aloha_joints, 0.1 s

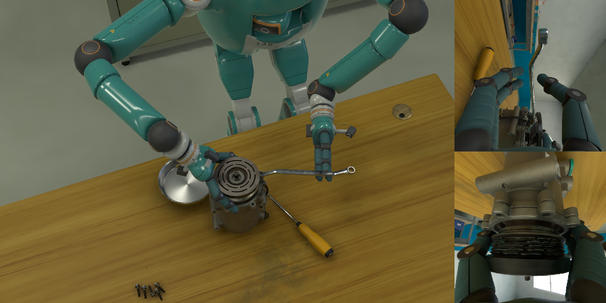R joints 83 87 -52 93 -58 55 40, 600 -262 154, 32 62 -71, -91 40 -6, 108, tips 0 -66 147, 12 60 149, -12 59 150. L joints 131 32 -123 109 -2 -81 -43, 630 -47 159, 95 -30 -5, 5 -1 100, 22, tips 0 20 146, 12 -19 147, -12 -19 147. Torso joints 373. Camera 1522 -479 1729, -54 12 -83, 28 96 -4
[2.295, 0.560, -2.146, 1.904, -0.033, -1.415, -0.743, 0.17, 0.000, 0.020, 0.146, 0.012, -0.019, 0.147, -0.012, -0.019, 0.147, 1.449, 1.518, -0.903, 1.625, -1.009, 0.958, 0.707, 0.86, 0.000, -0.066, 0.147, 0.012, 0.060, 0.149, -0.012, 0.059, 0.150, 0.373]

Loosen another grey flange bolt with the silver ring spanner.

[2.305, 0.552, -2.160, 1.892, -0.026, -1.404, -0.728, 0.17, 0.000, 0.020, 0.146, 0.012, -0.018, 0.147, -0.012, -0.019, 0.147, 1.459, 1.511, -0.911, 1.625, -1.027, 0.966, 0.720, 0.74, 0.000, -0.039, 0.150, 0.012, 0.041, 0.151, -0.012, 0.026, 0.151, 0.373]
